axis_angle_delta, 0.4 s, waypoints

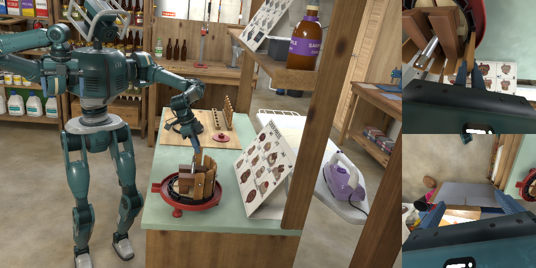R 372 -239 409, 0 0 -100, 26 97 0, 110. L 605 213 197, 32 29 -90, -69 73 -1, 11. Base. Camera 1565 -489 798, -73 54 -41, 56 82 9

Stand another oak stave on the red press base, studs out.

right position: 0.0 0.0 0.0
left position: 0.5 -0.3 -0.4; rotation: -0.55 0.31 0.78 0.3; gripper: 0.0
base: 0.1 0.0 0.0
